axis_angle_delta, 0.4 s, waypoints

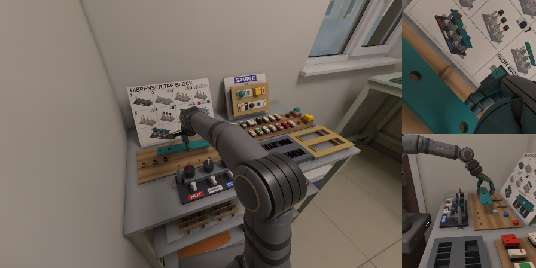R 534 107 78, -8 -2 -100, 99 9 -8, 45, tips 13 8 105, 18 65 105, 3 65 106. Camera 25 142 537, 77 -15 -62, -20 -98 0

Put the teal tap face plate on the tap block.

position: -8.4 -4.8 4.1; rotation: 0.30 -0.85 0.44 3.8; gripper: 3.1; thumb: 0.1 1.7 -0.2; index: 0.0 -1.1 -0.2; middle: 0.0 -0.7 -0.1
